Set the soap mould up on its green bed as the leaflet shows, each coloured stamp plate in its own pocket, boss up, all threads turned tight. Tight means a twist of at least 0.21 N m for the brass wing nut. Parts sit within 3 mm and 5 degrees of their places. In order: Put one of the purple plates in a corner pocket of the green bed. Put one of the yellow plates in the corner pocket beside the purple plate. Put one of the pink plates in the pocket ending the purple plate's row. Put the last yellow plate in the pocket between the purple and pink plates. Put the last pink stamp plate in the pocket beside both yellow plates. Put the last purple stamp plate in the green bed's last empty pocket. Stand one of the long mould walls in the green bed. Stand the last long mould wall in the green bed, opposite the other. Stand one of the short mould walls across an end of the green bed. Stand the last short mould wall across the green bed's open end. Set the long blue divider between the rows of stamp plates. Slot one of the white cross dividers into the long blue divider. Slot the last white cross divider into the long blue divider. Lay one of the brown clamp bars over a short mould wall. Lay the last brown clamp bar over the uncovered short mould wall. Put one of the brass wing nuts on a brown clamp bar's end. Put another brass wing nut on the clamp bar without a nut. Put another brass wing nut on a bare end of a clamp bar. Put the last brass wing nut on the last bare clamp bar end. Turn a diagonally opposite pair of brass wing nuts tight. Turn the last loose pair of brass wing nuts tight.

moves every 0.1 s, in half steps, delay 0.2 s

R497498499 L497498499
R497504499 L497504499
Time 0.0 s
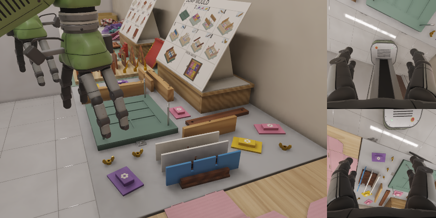C527 R465555354500600500432500573126t518426647i518574647m482574647r482426647e403518317 L414555413500600500568500427126t518574647i518426647m482426647r482574647e342510391

R497518499e500520500 L497520499e500520500
R499534498e500536500 L499534498e500536500
R499540498e500542500 L499538498e500542500
R499532498e500534500 L500532500e500536500
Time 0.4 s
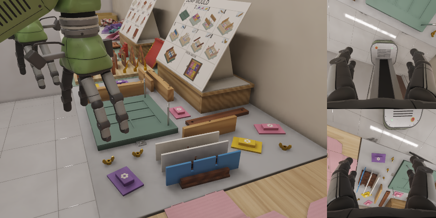C527 R465558354500600500432500573126t518426647i518574647m482574647r482426647e403520317 L414558413500600500568500427126t518574647i518426647m482426647r482574647e342512391

R497518499e500520500 L498518501e500520500
hold
hold
hold
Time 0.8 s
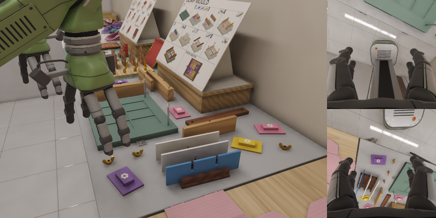C527 R465564354500600500432500573126t518426647i518574647m482574647r482426647e403527317 L414563413500600500568500427126t518574647i518426647m482426647r482574647e342519391

hold
R503504501500490500500t500501500i500499500m500499500r500501500
R505510502500476500500t500507500i500494500m500494500r500506500
R511520503500456500500t500512500i500488500m500488500r500512500
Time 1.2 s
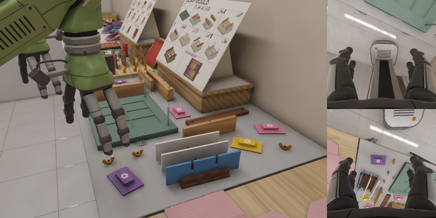C527 R465564354500600500432500573126t518426647i518574647m482574647r482426647e403527317 L414563413500600500568500427126t518574647i518426647m482426647r482574647e342519391

R515528506502436499500t500511500i500489500m500489500r500511500
R520538507502416499500t500509499i500490499m500490499r500510499
R523542508501404497500t500506500i500489500m500489500r500511500
R524544509501398497500t500505500i500489500m500489500r500511500
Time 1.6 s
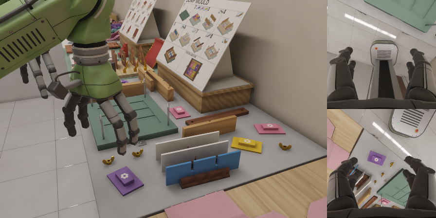C527 R468569355499600500409499542106t518439647i518561647m482561647r482439647e405528318 L414563413500600500568500427126t518574647i518426647m482426647r482574647e342519391

R524544509501400497500t500505500i500488500m500488500r500512500
R523546508501410497500t500507500i500489500m500489500r500511500
R518544504501426497500t500508500i500489500m500489500r500511500
R511538503501448497500t500508500i500488500m500488500r500512500
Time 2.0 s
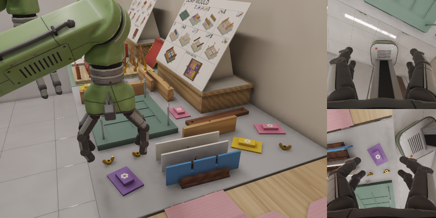C527 R474579357500600500404500471086t518446647i518548647m482548647r482452647e408529320 L414563413500600500568500427126t518574647i518426647m482426647r482574647e342519391

R505534502500470500500t500509500i500488500m500488500r500512500
R503522501500486500500t500509500i500488500m500488500r500512500
R499514498t500509500i500489500m500489500r500511500
R497504499501500497500t500511500i500494500m500494500r500506500
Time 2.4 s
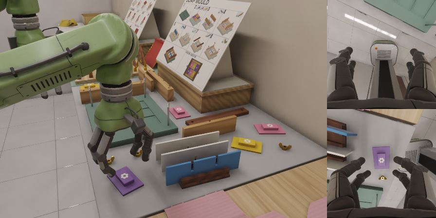C527 R476587358499600500420499440061t518457647i518534647m482534647r482466647e410531321 L414563413500600500568500427126t518574647i518426647m482426647r482574647e342519391

Rt500512500i500495500m500495500r500505500
Rt500508500i500499500m500499500r500501500
Rt500506499i500488497m500488497r500512497
Rt500502500i500499500m500499500r500501500
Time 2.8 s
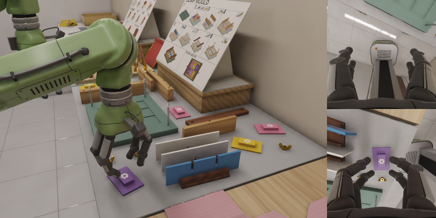C527 R476588358500600500420500440039t518470647i518526647m482526647r482474647e409532321 L414563413500600500568500427126t518574647i518426647m482426647r482574647e342519391

R500500500t500504499i500495499m500495499r500505499
Rt500502500i500505501m500505501r500495501
hold
hold
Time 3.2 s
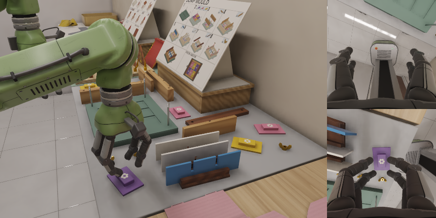C527 R477588358500600500420500440029t518475646i518521646m482521646r482479646e409532321 L414563413500600500568500427126t518574647i518426647m482426647r482574647e342519391

R497498499
hold
R495496498
hold
R497498499
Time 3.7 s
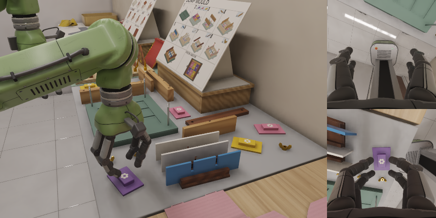C527 R476588358500600500420500440033t518475646i518524646m482524646r482476646e409532321 L414563413500600500568500427126t518574647i518426647m482426647r482574647e342519391

hold
hold
R499512498
R500526500
R498536501
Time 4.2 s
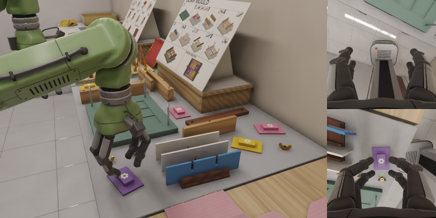C527 R476588358500600500420500440033t518475646i518524646m482524646r482476646e409532321 L414563413500600500568500427126t518574647i518426647m482426647r482574647e342519391

R498538501
R497532499
R499520498
hold
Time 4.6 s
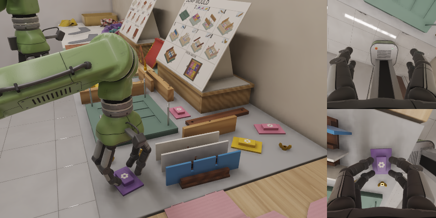C527 R476595358500600500420500440033t518475646i518524646m482524646r482476646e409534321 L414563413500600500568500427126t518574647i518426647m482426647r482574647e342519391

hold
hold
hold
Ri500500501m500500501
